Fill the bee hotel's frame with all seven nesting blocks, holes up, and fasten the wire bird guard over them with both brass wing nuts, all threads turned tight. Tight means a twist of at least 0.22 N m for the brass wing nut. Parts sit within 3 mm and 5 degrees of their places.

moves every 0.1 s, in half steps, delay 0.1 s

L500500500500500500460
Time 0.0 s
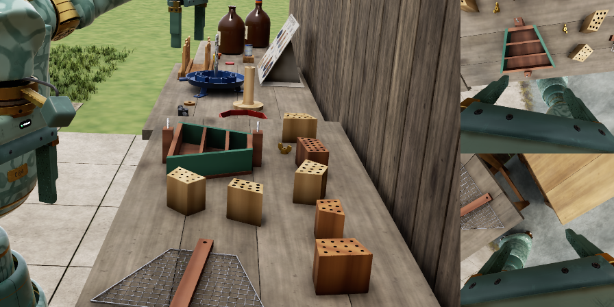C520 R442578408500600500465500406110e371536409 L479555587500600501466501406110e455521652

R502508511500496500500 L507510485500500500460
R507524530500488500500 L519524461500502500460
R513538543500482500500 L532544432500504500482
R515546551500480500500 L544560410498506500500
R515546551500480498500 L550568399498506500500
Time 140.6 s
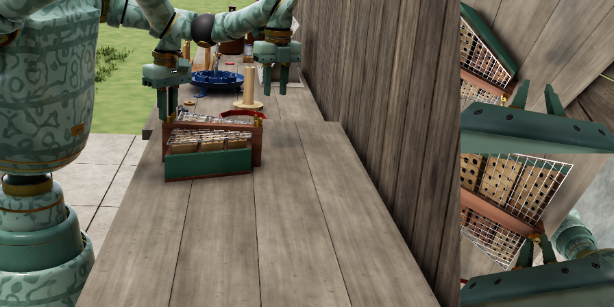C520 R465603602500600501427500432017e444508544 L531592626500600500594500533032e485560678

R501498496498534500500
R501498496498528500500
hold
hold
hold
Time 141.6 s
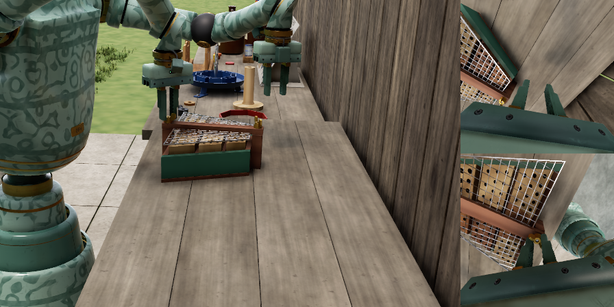C520 R466603601500600500415500447017e443506546 L531592626500600500594500533032e485560678

hold
hold
hold
R498498500500504500515
hold
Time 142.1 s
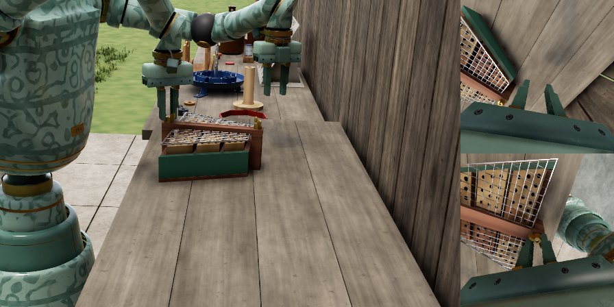C520 R466603601500600500410500456017e443505547 L531592626500600500594500533032e485560678

hold
hold
R500498500
hold
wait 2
R498470500 L482486519500500500540
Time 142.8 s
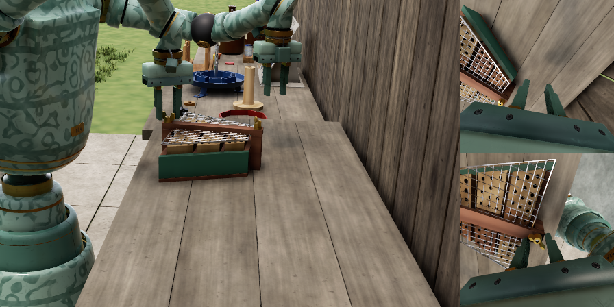C520 R466602601500600500409500458032e443504547 L531592626500600500594500533032e485560678

R496438499 L465474539500500500540e497476564
R490420490 L449462558500500500540e493464586
R482420477500500500540 L442458567502500500540e486456595
R468430452500500502540 L439456571502500502537
R453442431500500502540 L439454571
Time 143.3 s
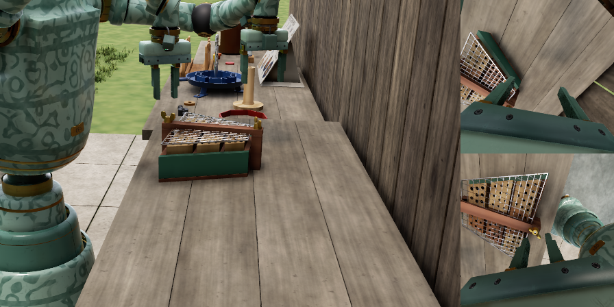C520 R464587599501600500409501458040e436496542 L522585637501600500594499534103e483553694

R448452424500500500540 L442458565e470452580
R449458428 L450464556e470458566
R463470447498500502500 L465476541e476472547
R478482466 L477484525e485486526
R491492484 L490492512e491494515
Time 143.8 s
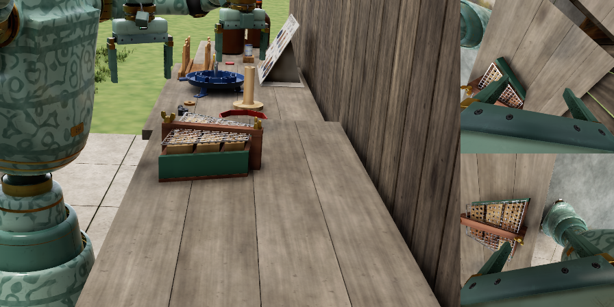C520 R452575582501600501409501458110e421488524 L509575652500600500594500534110e476543713

R497498493
hold
hold
hold
hold
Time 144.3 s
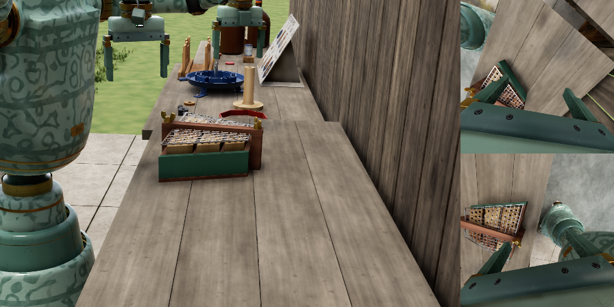C520 R451574580500600500409500458110e419488523 L508574653500600500594500534110e475542714

hold
hold
hold
hold
hold
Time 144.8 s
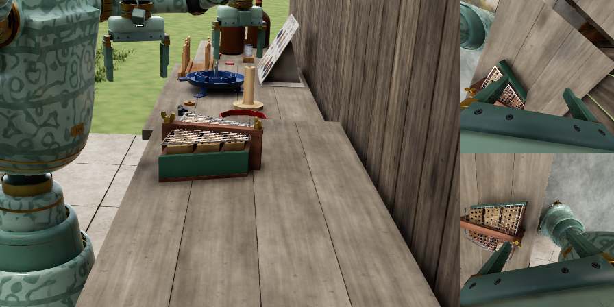C520 R451574580500600500409500458110e419488523 L508574653500600500594500534110e475542714

done
